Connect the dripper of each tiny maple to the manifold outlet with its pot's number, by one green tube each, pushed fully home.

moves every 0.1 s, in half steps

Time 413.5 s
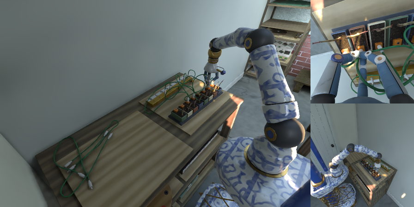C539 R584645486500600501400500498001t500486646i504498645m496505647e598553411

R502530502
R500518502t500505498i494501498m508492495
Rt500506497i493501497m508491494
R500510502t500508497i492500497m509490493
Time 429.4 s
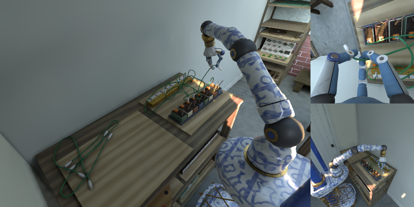C539 R592622499533594503406533497009t500479647i508504647m493504647e589565418

R550492520502484482500
R552494520502486482500
R552496518503488484500
R552498518505490484500
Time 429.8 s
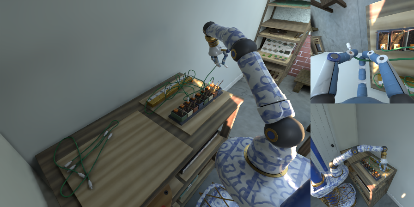C539 R602620503542590507410543489009t500479647i508504647m493504647e590565418

R552498516505490484500
R552498516503490484500
R552498518503490486500
R554498518503492486500
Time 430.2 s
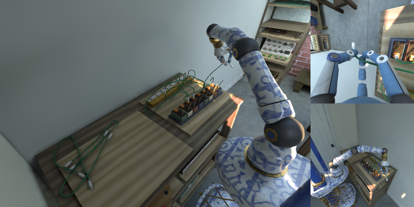C539 R614620507552584513418554483009t500479647i508504647m493504647e592564418

R554496516503492484500
R552498518503492484500
R550498516503492484500
R539500513503492488500
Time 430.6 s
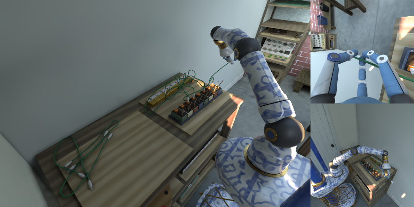C539 R625619511560578517424562480009t500479647i508504647m493504647e594564419

R527498510501494490500
R516498505
R508500503
R504500502
